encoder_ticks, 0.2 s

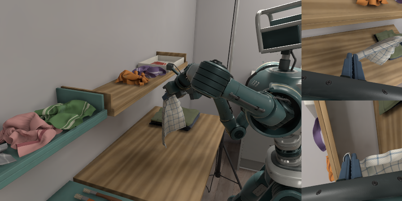R joints 23 -7 -30 131 -38 -91 -75, 495 -129 1118, 93 -21 -31, -32 -4 -95, 2. L joints 130 46 -116 125 -107 48 64, 481 92 1148, 65 -35 -67, -46 -89 2, 2. Torso joints 424. Base. Camera 117 1093 1509, 38 -86 -33, -91 -40 1
2305,1970,1707,3535,1613,1010,1199,2,3528,2568,725,3475,827,2594,2781,2,424,0,0,2048

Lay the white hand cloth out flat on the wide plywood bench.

2329,1957,1713,3518,1589,970,1209,3,3523,2577,716,3489,794,2600,2795,2,424,0,0,2048
